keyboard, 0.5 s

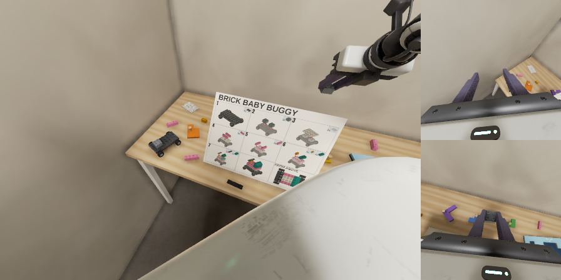R 394 231 442, 18 73 66, 97 -1 -26, 30. L -364 48 194, -38 67 64, 77 -17 62, 72. Base. Head -27 49. Camera 541, 0 75 66, 100 0 0

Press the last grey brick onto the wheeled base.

R> a122 r17 s9 q15 x30
